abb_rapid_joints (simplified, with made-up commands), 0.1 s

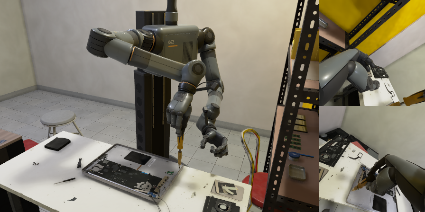R joints 70 85 -84 127 56 -97 134, 516 -345 177, 2 -5 -100, 30 -95 5, 6, tips 18 31 123, 25 63 124, 6 45 63, -14 43 56. L joints 23 3 -48 81 132 21 -19, 561 -226 81, 32 -95 -4, -94 -32 9, 40, tips 16 -18 123, 26 -75 124, 6 -75 124, -13 -40 67. Torso joints 608. Camera 1070 -865 582, -73 57 -38, 61 79 1
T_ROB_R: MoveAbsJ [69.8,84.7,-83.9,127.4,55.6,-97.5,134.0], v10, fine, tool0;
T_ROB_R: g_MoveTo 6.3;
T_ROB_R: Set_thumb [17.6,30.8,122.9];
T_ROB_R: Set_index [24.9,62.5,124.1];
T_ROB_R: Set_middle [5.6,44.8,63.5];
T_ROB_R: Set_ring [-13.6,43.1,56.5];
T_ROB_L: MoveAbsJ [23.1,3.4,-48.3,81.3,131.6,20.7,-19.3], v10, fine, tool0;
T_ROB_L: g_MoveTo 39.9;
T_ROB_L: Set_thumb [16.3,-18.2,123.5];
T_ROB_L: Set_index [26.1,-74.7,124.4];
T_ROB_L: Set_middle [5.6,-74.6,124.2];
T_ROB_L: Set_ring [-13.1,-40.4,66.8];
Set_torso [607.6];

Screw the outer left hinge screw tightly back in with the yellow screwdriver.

T_ROB_R: MoveAbsJ [70.0,85.3,-83.6,127.8,56.0,-97.6,133.7], v30, fine, tool0;
T_ROB_R: g_MoveTo 0.0;
T_ROB_R: Set_thumb [21.6,45.9,117.9];
T_ROB_R: Set_index [24.0,48.5,118.9];
T_ROB_R: Set_ring [-13.5,43.2,56.5];
T_ROB_L: g_MoveTo 40.3;
T_ROB_L: Set_thumb [16.4,-18.2,123.5];
T_ROB_L: Set_index [25.6,-74.6,124.4];
T_ROB_L: Set_middle [5.6,-74.0,124.1];
T_ROB_L: Set_ring [-13.3,-40.6,66.1];
